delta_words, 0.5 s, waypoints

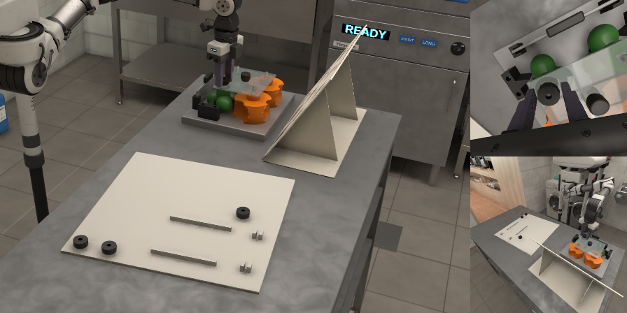R 6 758 1670, 0 100 0, 55 0 84, 37. Base. Camera 1760, 3 52 86, 100 -5 0

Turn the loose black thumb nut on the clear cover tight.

R right 0 cw 12 close 17 B500500500
